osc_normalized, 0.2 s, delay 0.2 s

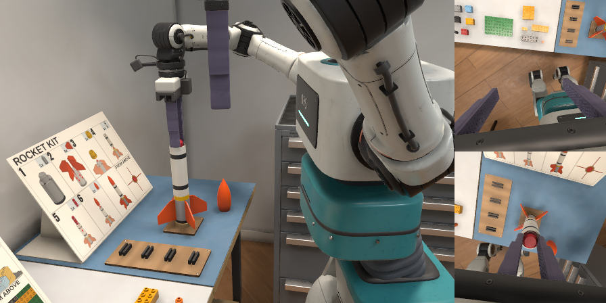R 425 -242 255, 0 0 -100, -16 -99 0, 28. L 301 168 472, 0 0 -100, 0 -100 0, 128. Base. Camera 292 736 590, 0 -93 -35, -100 1 -3

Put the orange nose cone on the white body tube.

[0.000, 0.000, 0.000, 0.000, 0.000, 0.000, 0.38, 0.000, 0.000, 0.000, 0.000, 0.000, 0.000, -1.00, 0.000, 0.000, 0.000]
